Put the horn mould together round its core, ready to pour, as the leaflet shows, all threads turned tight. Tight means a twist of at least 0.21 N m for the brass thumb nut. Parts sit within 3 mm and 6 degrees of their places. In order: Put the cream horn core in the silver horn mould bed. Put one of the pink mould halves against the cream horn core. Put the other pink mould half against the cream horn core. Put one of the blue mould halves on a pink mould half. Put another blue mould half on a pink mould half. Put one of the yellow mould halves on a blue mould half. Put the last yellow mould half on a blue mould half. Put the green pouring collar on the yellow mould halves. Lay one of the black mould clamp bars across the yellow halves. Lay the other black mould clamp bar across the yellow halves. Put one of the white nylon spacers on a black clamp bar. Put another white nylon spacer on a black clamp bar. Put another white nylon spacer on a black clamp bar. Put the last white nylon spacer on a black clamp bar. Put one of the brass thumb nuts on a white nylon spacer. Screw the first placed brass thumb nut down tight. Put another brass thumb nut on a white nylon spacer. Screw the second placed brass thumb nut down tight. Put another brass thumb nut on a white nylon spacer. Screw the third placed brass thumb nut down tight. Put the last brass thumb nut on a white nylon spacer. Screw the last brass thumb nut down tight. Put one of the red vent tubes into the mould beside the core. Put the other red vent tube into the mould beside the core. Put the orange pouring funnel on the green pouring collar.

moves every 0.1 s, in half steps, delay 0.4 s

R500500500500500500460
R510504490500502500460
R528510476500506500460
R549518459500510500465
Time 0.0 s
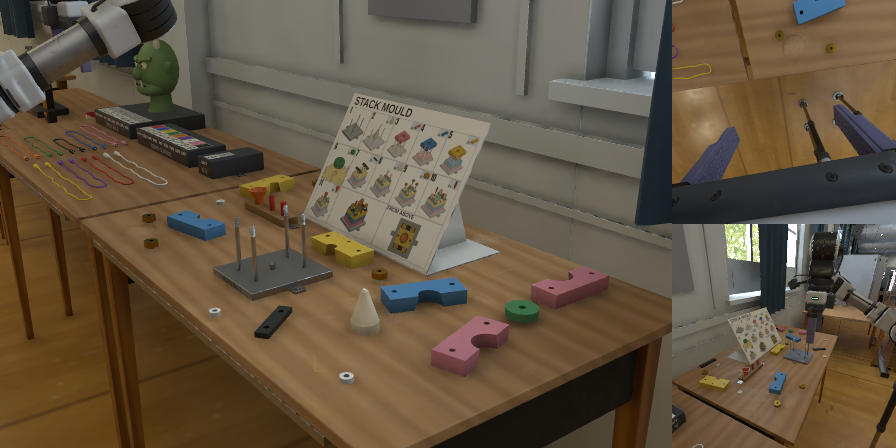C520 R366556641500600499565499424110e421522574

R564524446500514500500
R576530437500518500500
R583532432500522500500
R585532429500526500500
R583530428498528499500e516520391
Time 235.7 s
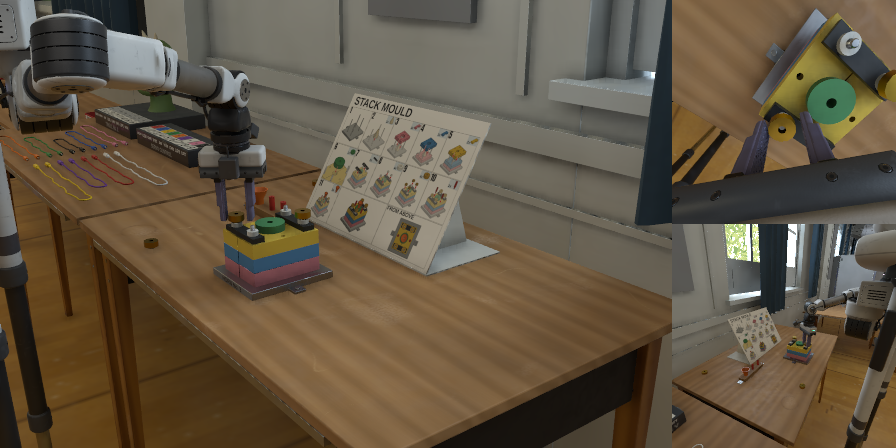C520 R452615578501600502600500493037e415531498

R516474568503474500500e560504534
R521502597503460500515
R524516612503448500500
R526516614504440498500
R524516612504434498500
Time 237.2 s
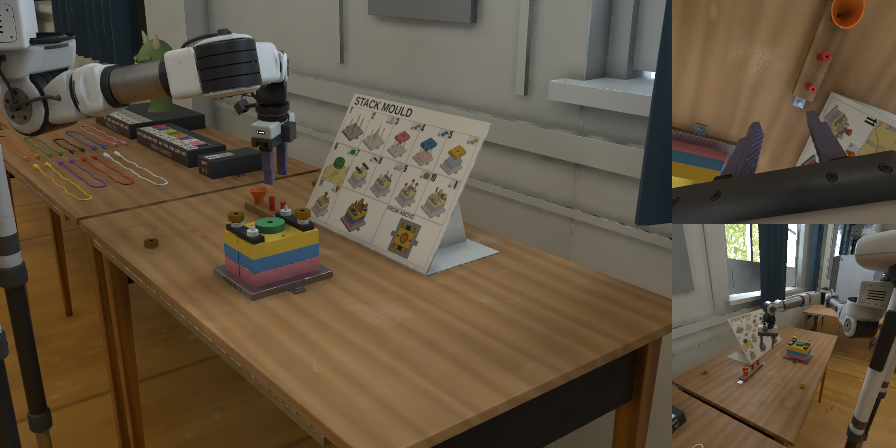C520 R466615644498600508522492597051e460544550

R527516609505418486500
R528516610504420488500
R527516612504422488500
R528516610505428486500
R527516609505432486500
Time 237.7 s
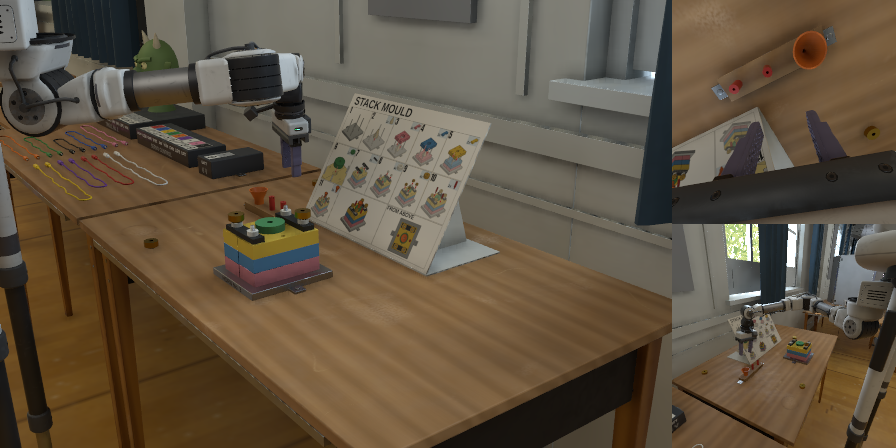C520 R472620674499599512447489584051e465552577

R528518610504438488500
R527520609504444488500
R525520595505454491500
R523520578503464492500
R517520553502478494500
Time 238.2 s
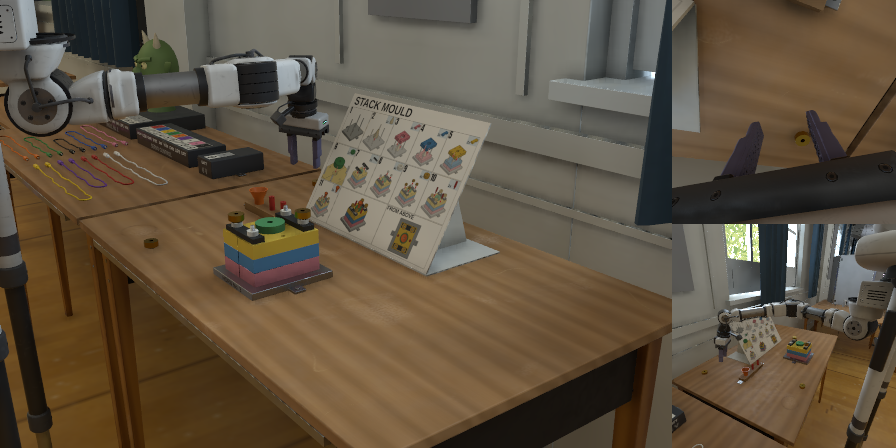C520 R478624701500599515408494538051e461557600

R510520533504488495500
R509512515502494497500
hold
hold
hold
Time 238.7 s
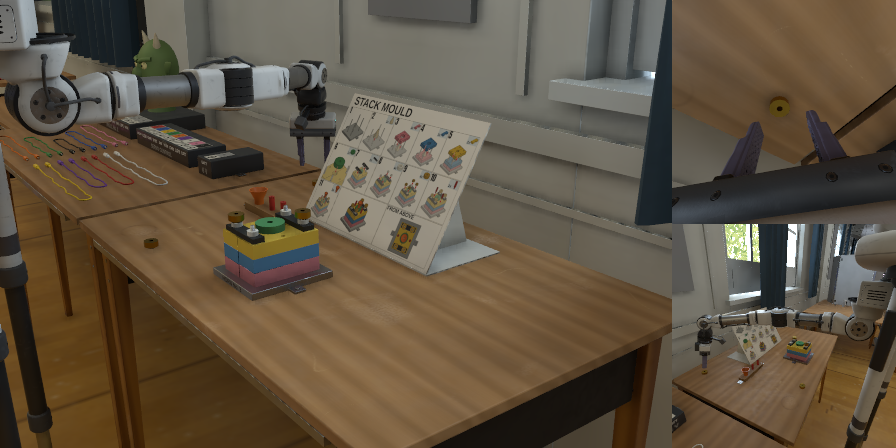C520 R482630722500599517400499505051e445564630

hold
hold
hold
R502498501
hold
hold
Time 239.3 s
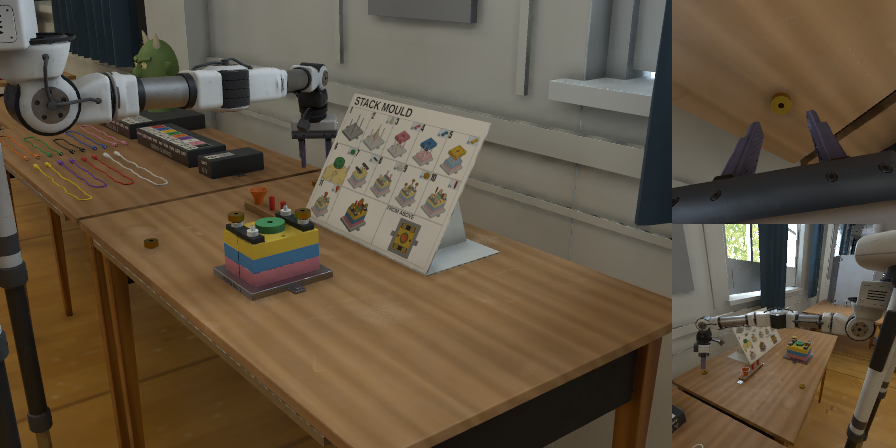C520 R483631723501598517400500503051e444564631

hold
R501522498
R502542497
R501552498
R502544501
R500532500
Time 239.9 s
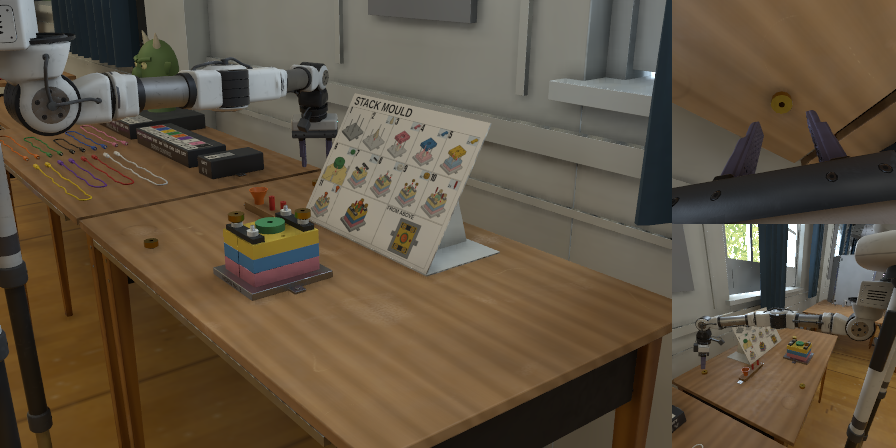C520 R483631723501598517400500504051e444565631

R500520500
hold
R500502500
R500500500500500500460
R500500500500500500460
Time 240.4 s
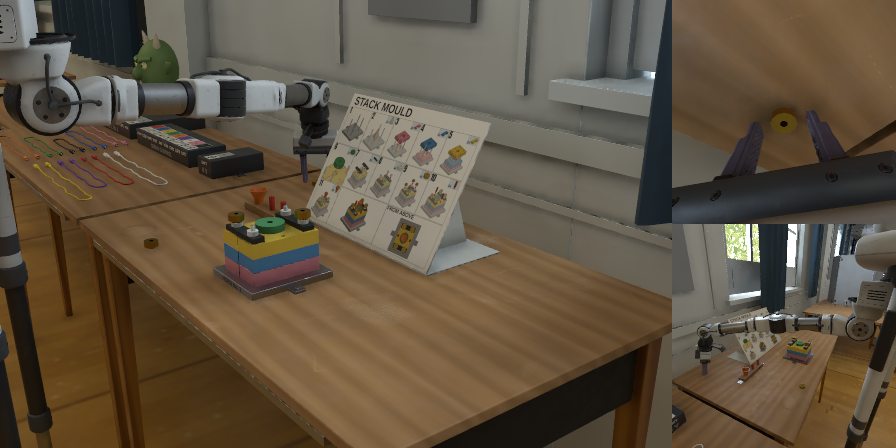C520 R484642722501598517400500504051e442570633

R500500500500500500460
R500500500500500500460
R500500500500500500466
hold
hold
